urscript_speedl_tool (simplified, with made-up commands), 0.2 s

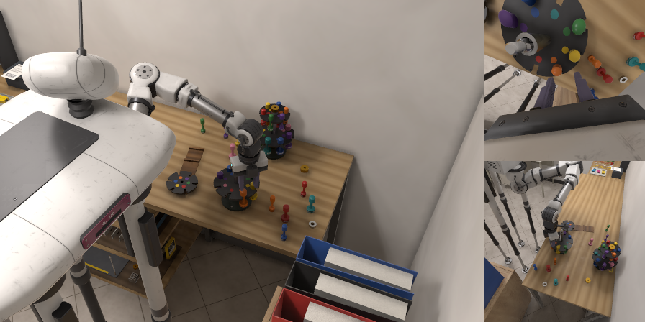R 24 1116 1093, 0 100 1, 96 0 29, 38. Base. Camera 1256, 0 68 73, 100 0 0

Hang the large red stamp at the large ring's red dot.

speedl(in_tool([-0.120, 0.204, -0.028, -0.02, 0.00, 1.14]), a=5)
rq_move(168)
set_base([0.000, 0.000, 0.00])
